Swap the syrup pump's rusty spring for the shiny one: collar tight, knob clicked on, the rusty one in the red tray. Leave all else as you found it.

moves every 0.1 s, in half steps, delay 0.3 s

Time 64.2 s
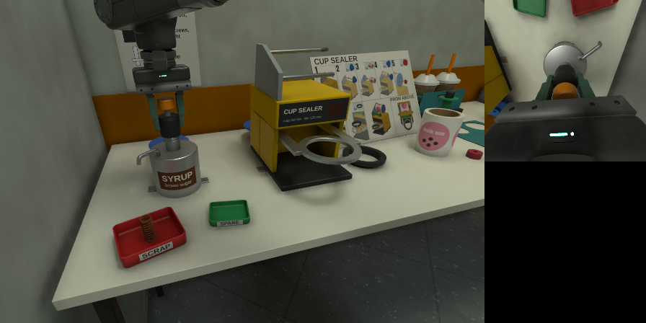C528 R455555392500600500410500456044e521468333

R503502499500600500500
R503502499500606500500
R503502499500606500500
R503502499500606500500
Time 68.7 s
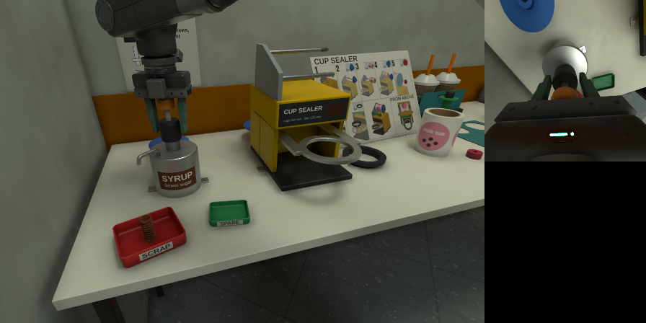C528 R455557392500600500599500511055e520469333

R501498498500392500500
R503498499500390500500
R503498499500390500500
R503498499500392500500
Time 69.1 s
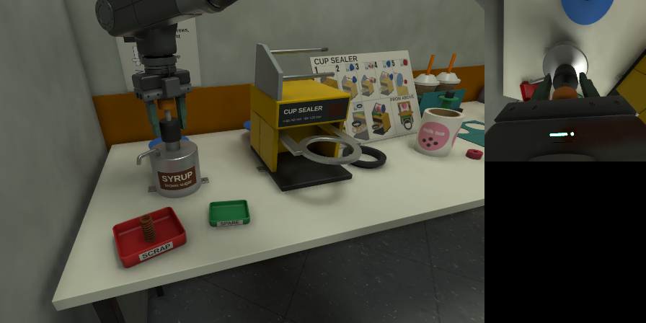C528 R454557392500600500558500581055e520469333

R501498498500392500500
R501498498500392500500
R503498499502390501500
R503498499502390501500
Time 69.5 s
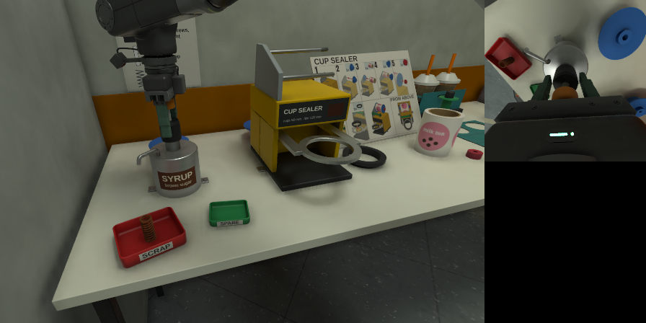C528 R455556392500600500489500599055e520469333

R503498499500392500500
R500498500500392500500
R500498500500392500500
R501498498500390500500
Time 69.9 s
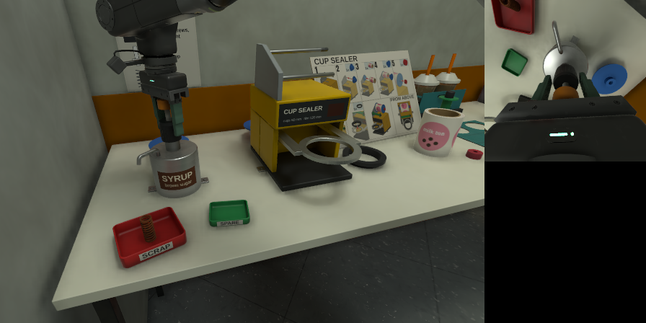C528 R455556392500600500413500550055e520469333

R503498499502390501500
R503498499502392501500
R501498498500398500460
R501498498500436500460
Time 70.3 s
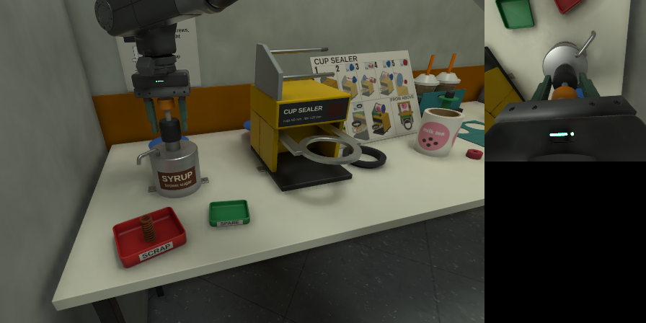C528 R454556392500600500402500479055e520470333

R503498499500476500460
R503498499500494500460
R501498498500500500490
R501498498500500500490
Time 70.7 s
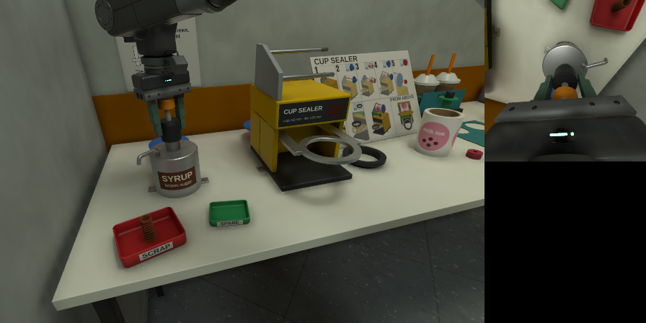C528 R454556392500600500431500428045e520469333

R501498498500500500490
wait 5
R501498498500546500500
R501498498500594500500
R501498498500608500500
